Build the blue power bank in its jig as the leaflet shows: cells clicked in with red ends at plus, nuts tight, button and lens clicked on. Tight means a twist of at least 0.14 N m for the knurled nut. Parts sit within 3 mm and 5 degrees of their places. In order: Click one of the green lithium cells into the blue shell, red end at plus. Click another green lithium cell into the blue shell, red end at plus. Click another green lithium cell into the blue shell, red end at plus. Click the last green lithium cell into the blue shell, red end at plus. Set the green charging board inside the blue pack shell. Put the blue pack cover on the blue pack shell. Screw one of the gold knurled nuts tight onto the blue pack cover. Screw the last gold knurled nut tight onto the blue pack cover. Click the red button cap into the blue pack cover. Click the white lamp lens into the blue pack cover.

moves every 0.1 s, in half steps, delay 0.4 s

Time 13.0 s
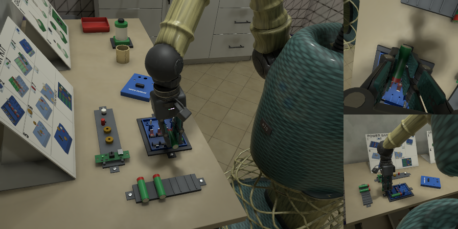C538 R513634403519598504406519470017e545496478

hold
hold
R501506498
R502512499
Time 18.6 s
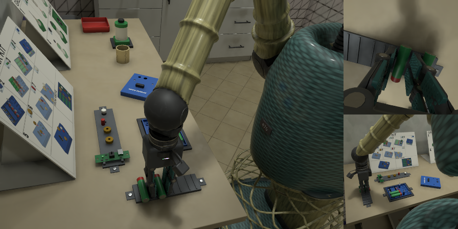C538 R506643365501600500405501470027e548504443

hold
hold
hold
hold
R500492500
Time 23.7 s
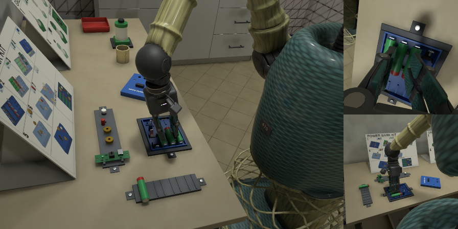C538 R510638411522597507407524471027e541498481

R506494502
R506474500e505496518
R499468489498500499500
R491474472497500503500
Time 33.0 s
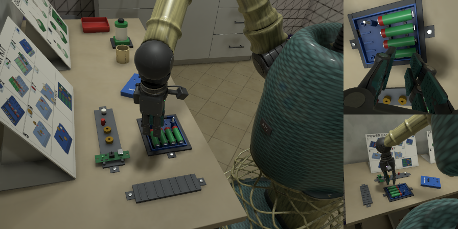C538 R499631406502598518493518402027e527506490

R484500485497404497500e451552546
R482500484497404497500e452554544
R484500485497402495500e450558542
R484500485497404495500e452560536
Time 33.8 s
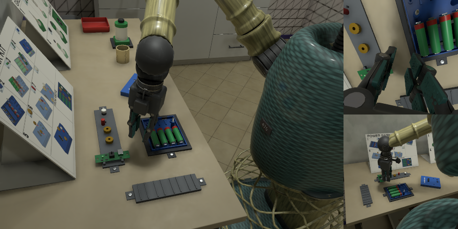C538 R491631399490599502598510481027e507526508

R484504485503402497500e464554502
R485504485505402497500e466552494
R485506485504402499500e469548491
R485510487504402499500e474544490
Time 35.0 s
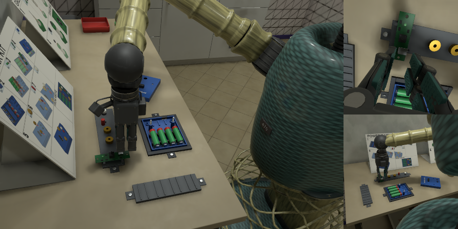C538 R482634391501600500474500597027e487557510

R498530499
R498530499500498500500
R500520500
hold
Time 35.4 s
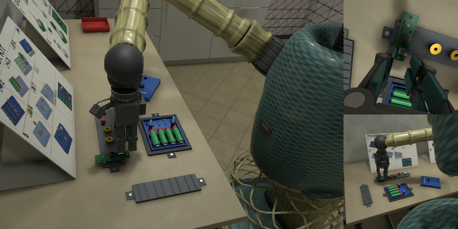C538 R482635391501600500470500595027e486558510

R500502500
hold
hold
R501500498500500500473
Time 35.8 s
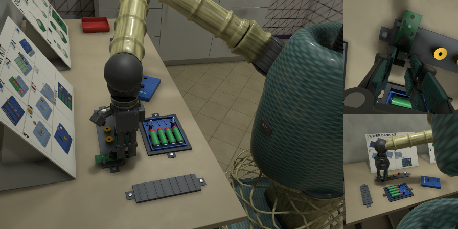C538 R482640391501600500469500595027e485560509

hold
hold
hold
hold
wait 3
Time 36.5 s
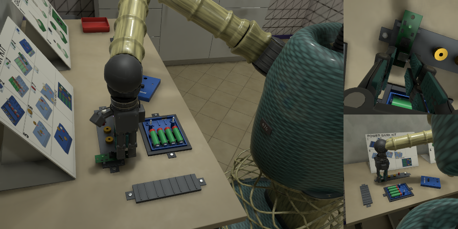C538 R482640391501600500469501595027e485560509

R502496501
R502482501e501498502
R502466501e505492504
R503460505e508486509
R509458513e512482516
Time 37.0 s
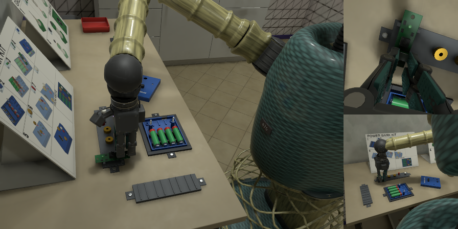C538 R482640391501600500469501595017e485560509

R523444529e520474533
R533426545e527468550
R542416558e533466559
R545418561e535468564
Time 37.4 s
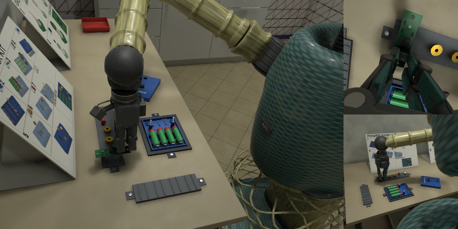C538 R482634392500600500469501595017e487557512

R548424566e537472565
R550430571502502499500e538478569
R556446579e540486576
R560464582e539496580
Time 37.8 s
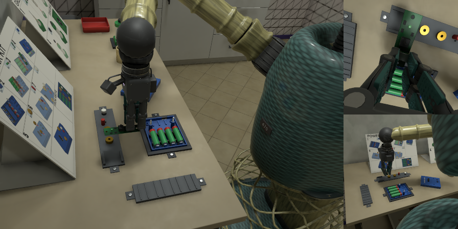C538 R488620400500600499469501595017e492552521

R558504579e532512578
R552544571e520528568
R539580553e506536550
R525600534e494542529
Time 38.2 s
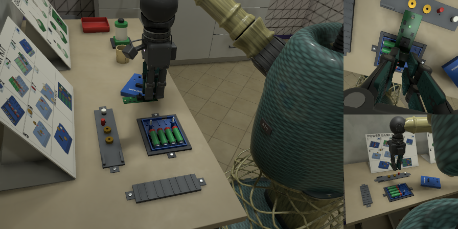C538 R499606416500600499469501595017e500547536

R515608519e483544514
R507602510e478540504
R503576503e482530499
R504550501
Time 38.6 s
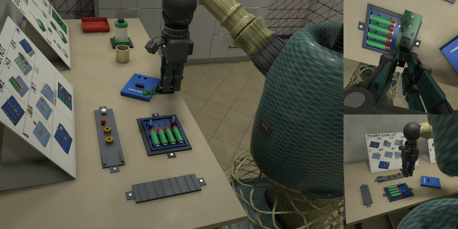C538 R510613430500600500469500595017e505552550

R502524501
hold
hold
hold
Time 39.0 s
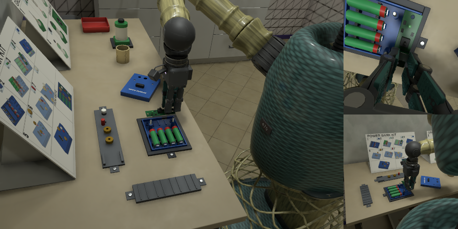C538 R512634433501600500469500595017e501560552

hold
R499506498
R497514497
R497520497
R500520500
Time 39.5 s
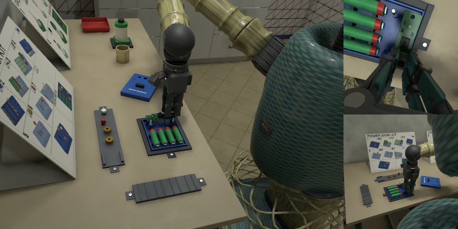C538 R512637433501600500469500595017e501561552

R502518501
R500516500
hold
hold
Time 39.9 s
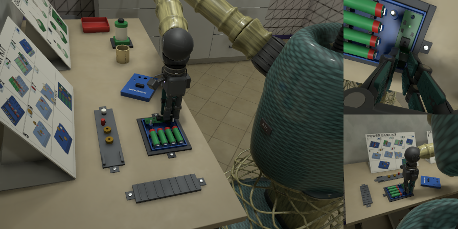C538 R512640433501600500469500595017e500562551

R500502500500500500510
R500502500500500500506
hold
hold
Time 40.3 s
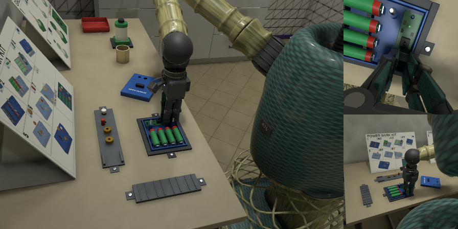C538 R512642433501600500469500595017e499563551

R501500498
R501490498
R501476498e503496503
R500460500e508490507
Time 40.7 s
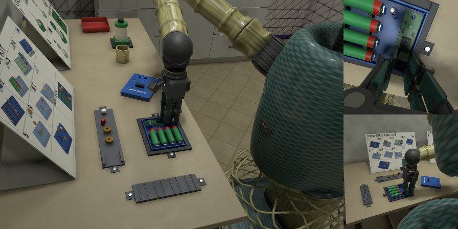C538 R512642433500600500469500595023e499563551

R499456502e512486508
R495464509500506500500e514490517
R485476523500512500500
R467484549500522500500
R453488570500528500500
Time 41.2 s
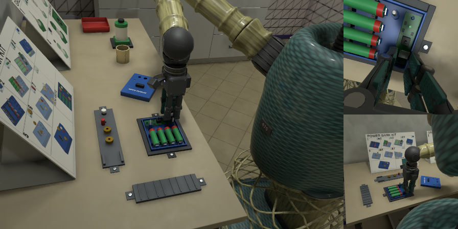C538 R512638433500600500469500595023e500561551

R445492582500530500500e545538582
R443498583502530501500e542544577
R440502585502532501500e543546573
R443504583502532501500e543544567
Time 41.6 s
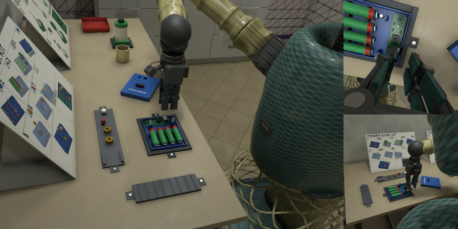C538 R508632439500600500478500598023e505561558

R444508584502532501500
R447512576502530501500
R461516555502524501500
R478518533502518501500
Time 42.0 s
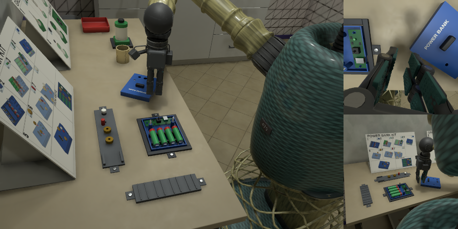C538 R496631456501600499501501600023e514570575

R490512514
hold
hold
hold
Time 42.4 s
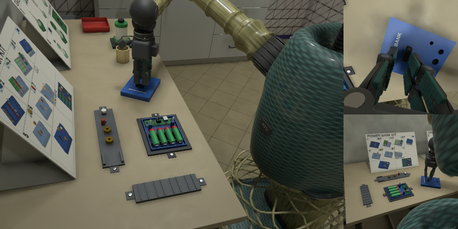C538 R485634473501600499523500597023e523579587

hold
hold
R501498498
hold
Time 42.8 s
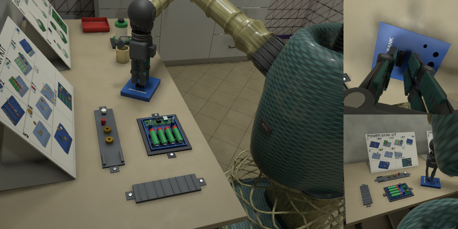C538 R484635474501600500526500597023e523580587

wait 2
R501514498
R499528498
R498530499
R500520500
hold
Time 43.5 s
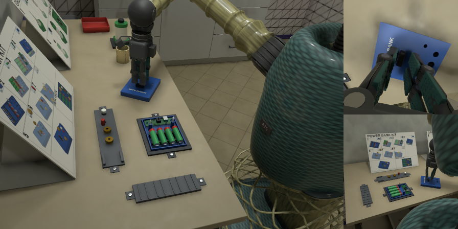C538 R484635474501600500526500597023e523579587

R501500498
hold
hold
R500500500499500502477
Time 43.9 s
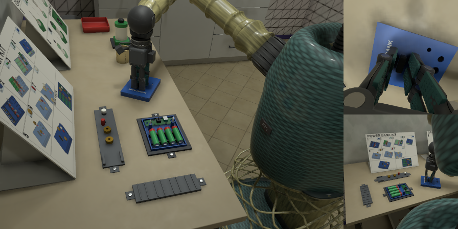C538 R484641474501600500526500597023e523581587

hold
R500500500500500500500
hold
R501498498
R502492499
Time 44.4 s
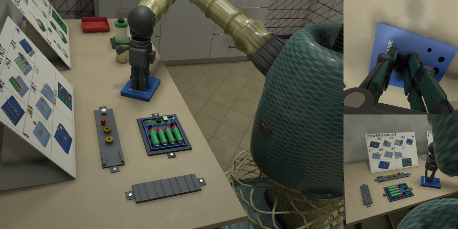C538 R484641474500600500526500597018e523581587

R503484497
R506478487500494500500
R510474472500488500500e485482481
R523470442500482500500e466472459
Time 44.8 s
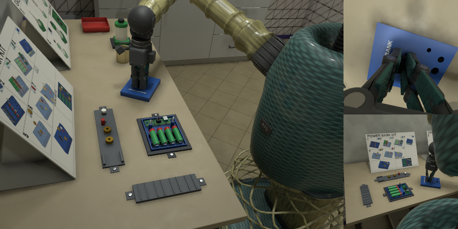C538 R484640474500600500526500597011e523581587

R535468416500478500500
R541470402500476500500
R544470398500474500500
R545474396500474500500e450446413
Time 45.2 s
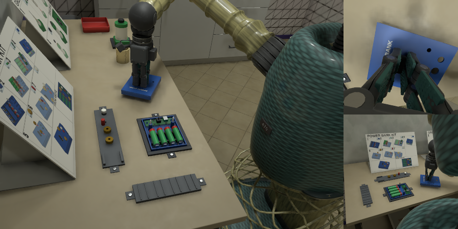C538 R485636471500600500522500598011e522578585

R545478396498474499500e451454409
R545482396499474498500e453456403
R545484396498474499500e459458398
R543490396498474499500e461464397
